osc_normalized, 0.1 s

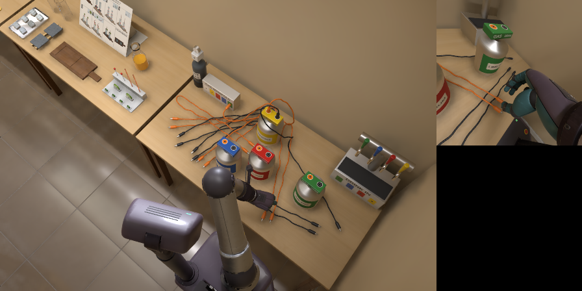R 397 115 958, 15 3 -99, 40 -91 3, 22, tips 15 28 124, 24 65 125, 6 65 125, -10 40 66, -22 39 60. Base. Camera -78 -83 2588, 31 29 -91, 63 -77 -4

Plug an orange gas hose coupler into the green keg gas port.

[-0.012, -0.011, -0.141, -0.011, 0.051, -0.057, 0.53, 0.000, 0.000, 0.000, 0.000, 0.000, 0.000, 0.000, 0.000, 0.000, 0.000, 0.000, 0.000, 0.000, 0.000, 0.000, 0.000, 0.000, 0.000]
